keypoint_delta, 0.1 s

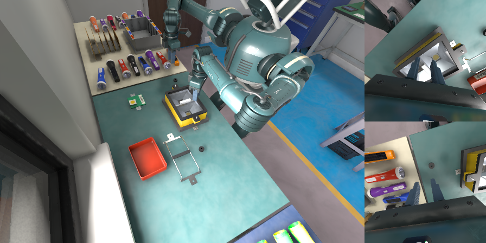R -29 553 831, 0 100 1, 44 1 -90, 28. L 97 576 582, 0 100 -1, -40 -1 -92, 28. Base. Camera 690, 4 80 60, 100 -5 0

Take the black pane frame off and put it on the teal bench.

R500500500 L507503526495500504505500499 B500500500
